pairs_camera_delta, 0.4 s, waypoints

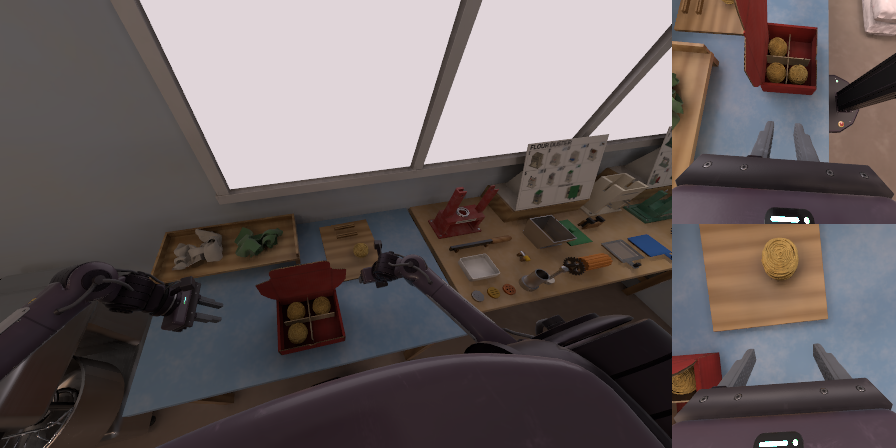R 138 201 837, -6 38 92, 98 -16 13, 82. L -333 247 625, 49 48 73, 19 75 -63, 28. Base. Head -16 50. Camera 862, 0 -64 -77

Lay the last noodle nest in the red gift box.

R: position x=-25 y=-114 z=+106 rotation rx=+0.0 ry=+0.1 rz=+0.0 grip=+3 | L: position x=+0 y=+0 z=+0 | base forward=+0 left=+0 turn_left=+0.0
